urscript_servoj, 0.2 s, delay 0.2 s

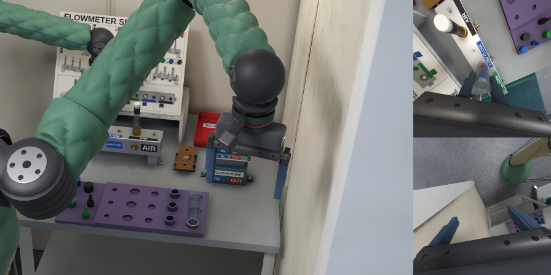R joints 121 14 53 130 49 91 26, 81 -649 565, 0 0 -100, 0 100 0, 110. L joints 99 19 -108 90 98 -75 -51, 808 -57 193, 0 0 -100, -87 50 0, 33. Torso joints 763. Base. Camera -871 -811 1272, 82 20 -54, 28 -96 7
servoj([2.1121, 0.2439, 0.9187, 2.2640, 0.8614, 1.5817, 0.4541]) # right
rq_move(0) # right
servoj([1.7238, 0.3312, -1.8809, 1.5768, 1.7131, -1.3051, -0.8845]) # left
rq_move(179) # left
set_torso([0.763])
set_base([0.000, 0.000, 0.0000])

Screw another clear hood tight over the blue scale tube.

servoj([2.1111, 0.2444, 0.9209, 2.2655, 0.8634, 1.5801, 0.4536]) # right
servoj([1.6974, 0.3345, -1.8484, 1.5753, 1.6790, -1.3348, -1.7715]) # left
rq_move(193) # left
set_torso([0.764])
set_base([0.000, 0.000, -0.0001])
